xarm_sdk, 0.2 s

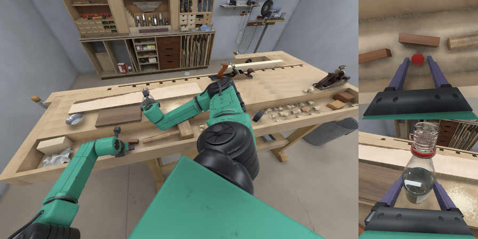R 541 -432 995, 70 -52 -49, -60 -80 0, 71. L 509 -176 861, 29 -29 -91, -71 -71 0, 50. Camera 95 -68 1484, 35 -55 -76, -84 -54 0
right.set_servo_cartesian([541.0, -431.5, 995.0, 179.7, -60.4, -36.6])
right.set_gripper_position(759)
left.set_servo_cartesian([508.7, -175.7, 861.5, -179.8, -24.0, -45.2])
left.set_gripper_position(533)

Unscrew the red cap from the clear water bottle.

right.set_servo_cartesian([541.2, -431.9, 993.9, 180.5, -60.4, -37.4])
right.set_gripper_position(850)
left.set_servo_cartesian([509.1, -175.8, 861.9, -179.8, -24.0, -45.2])
